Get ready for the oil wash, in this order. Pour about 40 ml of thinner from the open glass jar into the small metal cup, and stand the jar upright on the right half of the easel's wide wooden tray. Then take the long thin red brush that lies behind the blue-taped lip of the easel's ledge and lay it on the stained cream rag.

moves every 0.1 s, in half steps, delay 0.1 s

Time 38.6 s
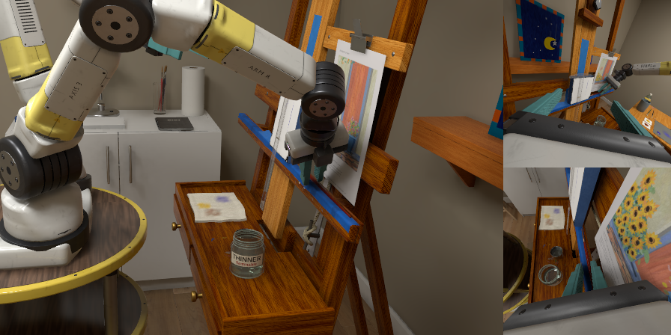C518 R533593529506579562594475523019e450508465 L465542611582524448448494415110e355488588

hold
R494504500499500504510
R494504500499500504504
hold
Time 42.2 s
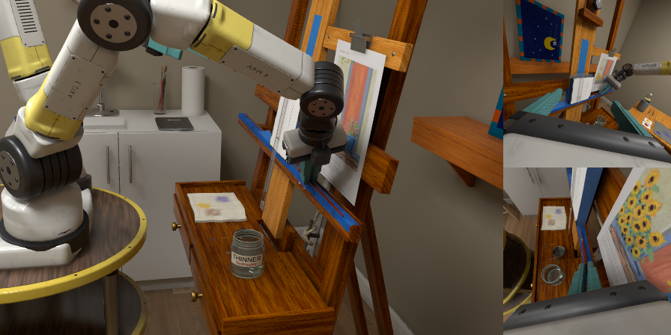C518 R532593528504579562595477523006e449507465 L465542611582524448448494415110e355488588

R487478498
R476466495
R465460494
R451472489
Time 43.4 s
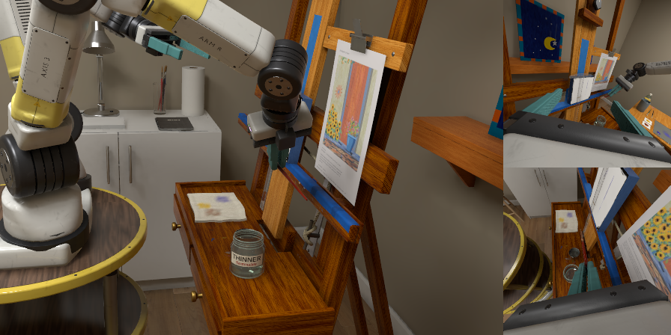C518 R514585524504579562595477523006e431496470 L465542611582524448448494415110e355488588

hold
R492502509501500502500
R483506521499500504500
R472514541496502509500
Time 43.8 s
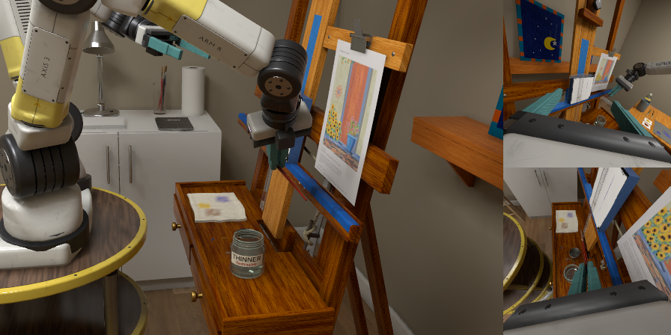C518 R514585525503579562595478523006e431496470 L465542611582524448448494415110e355488588

R460520557496502514500e512500511
R452524572497502518500
R450528579495502518500
R453532582496502516500
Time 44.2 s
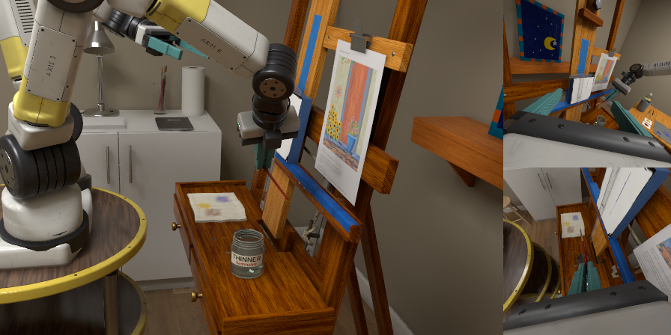C518 R506589537496580560597488522006e433496473 L465542611582524448448494415110e355488588

R457536583498502513500
R464538585498502509500
R471540586e546518514
R473542585500500500500e550520515
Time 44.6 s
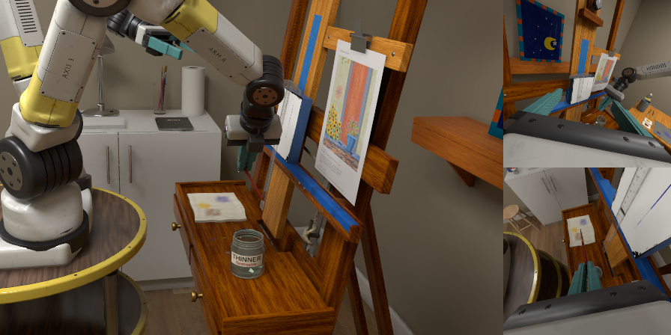C518 R497598556488581558598499521006e441497478 L465542611582524448448494415110e355488588

R474542584
R477542586
R477544586
R477544586
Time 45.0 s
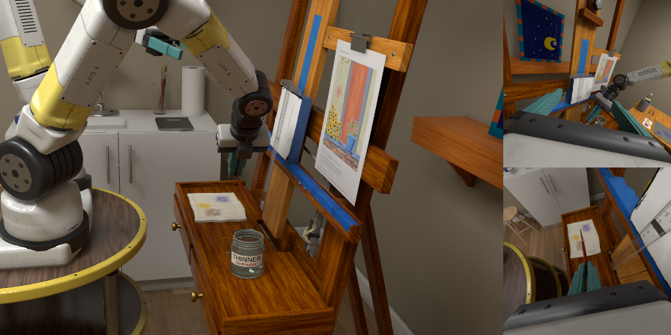C518 R492608576488581557598500521006e452502483 L465542611582524448448494415110e355488588

R477542586
R477542586
R477542586
R476542584
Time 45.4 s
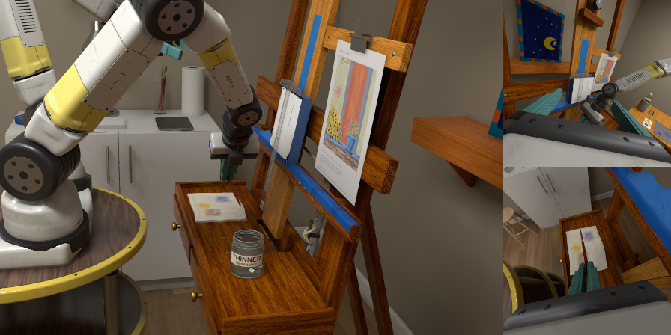C518 R487618595488581557598500521006e463507496 L465542611582524448448494415110e355488588

R478544581
R480544576
R482544568
R486548552
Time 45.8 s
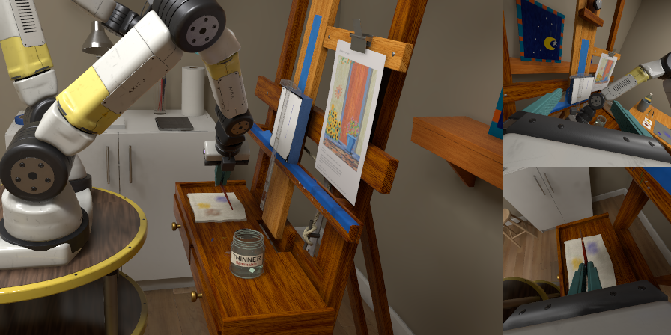C518 R482628614488581557598500521006e471513513 L465542611582524448448494415110e354488588

R488552539
R491548527
R493540519
R495530510
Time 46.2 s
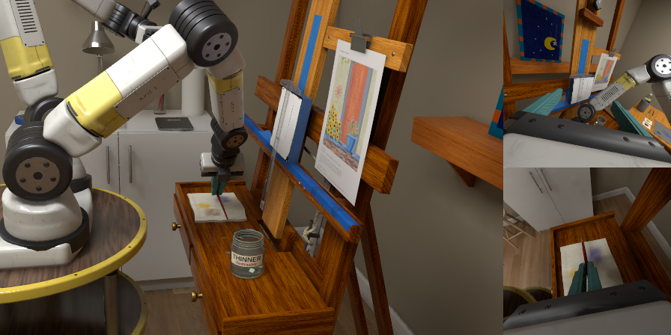C518 R480640624488581557598500521006e476521525 L465542611582524448448494415110e355488588

R497522505
R498514501
R499510498
hold
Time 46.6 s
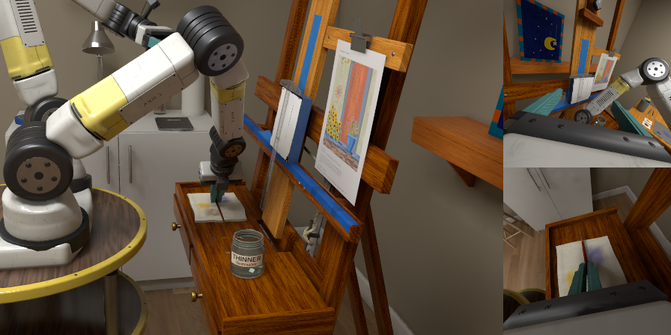C518 R479645626488581557598499521006e478525528 L465542611582524448448494415110e355488588

R499500498
hold
hold
R498500499500500500520
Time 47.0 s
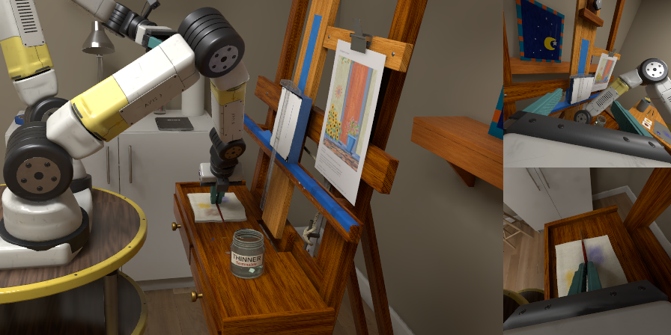C518 R479646626488581557598499521006e479526528 L465542611582524448448494415110e355488588

hold
R499498498
hold
hold
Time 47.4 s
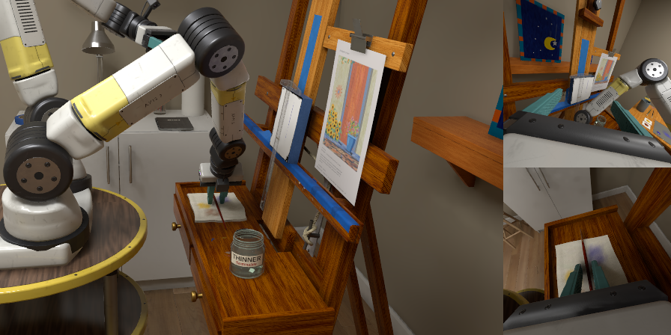C518 R479646626488581557598499521026e479526528 L465542611582524448448494415110e355488588

hold
R499492496
R498482494
R499460490
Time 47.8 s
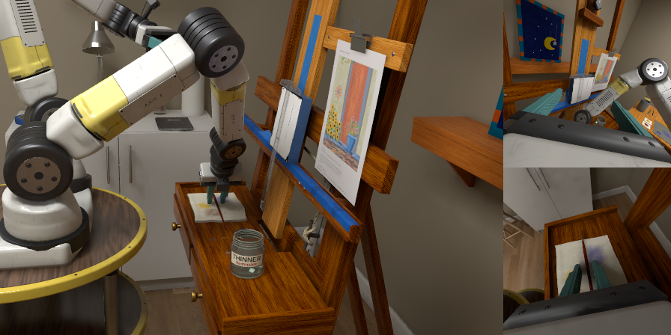C518 R479645626488581557598499521026e478525528 L465542611582524448448494415110e355488588

R500434485e477460469
R493420475
R484418459
R476426453
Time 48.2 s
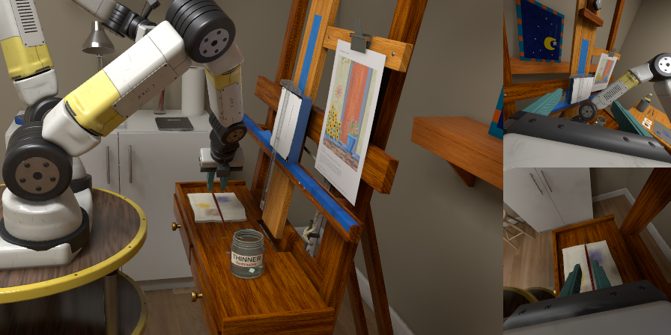C518 R479633622489581557598499521026e473517521 L465542611582524448448494415110e355488588

R473440451
R475454457
R482464466
R485474475
